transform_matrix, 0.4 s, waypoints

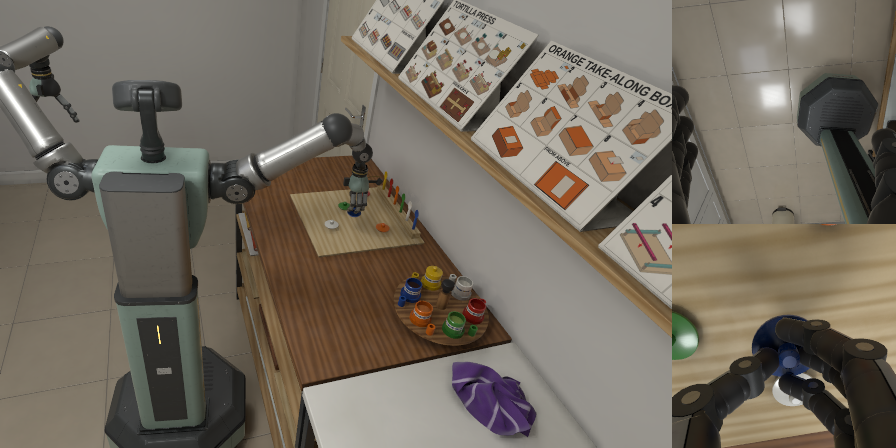R 283 -687 87, -6 -1 -100, -99 -10 6, 12, tips 0 -12 144, 23 4 145, 0 18 147, -23 2 145. L 490 413 319, 0 0 -100, 0 -100 0, 126, tips 0 76 145, 23 -74 147, 0 -74 147, -23 -74 147. Base. Camera -1219 -259 1104, 79 -19 -58, -15 -98 12
right matrix: 0.098 -0.993 -0.063 0.283 -0.995 -0.098 -0.006 -0.687 0.000 0.064 -0.998 0.087; gripper: 0.012; thumb: 0.000 -0.012 0.144; index: 0.023 0.004 0.145; middle: 0.000 0.018 0.147; ring: -0.023 0.002 0.145
left matrix: 1.000 0.000 -0.003 0.490 0.000 -1.000 0.000 0.413 -0.003 0.000 -1.000 0.319; gripper: 0.126; thumb: 0.000 0.076 0.145; index: 0.023 -0.074 0.147; middle: 0.000 -0.074 0.147; ring: -0.023 -0.074 0.147
base: 0.000 0.000 0.000

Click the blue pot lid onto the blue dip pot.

right matrix: 0.098 -0.993 -0.065 0.190 -0.995 -0.098 -0.003 -0.711 -0.003 0.065 -0.998 0.116; gripper: 0.000; thumb: 0.000 -0.007 0.141; middle: 0.000 0.010 0.145; ring: -0.023 0.001 0.145
left matrix: 1.000 0.000 -0.001 0.489 0.000 -1.000 0.000 0.413 -0.001 0.000 -1.000 0.319
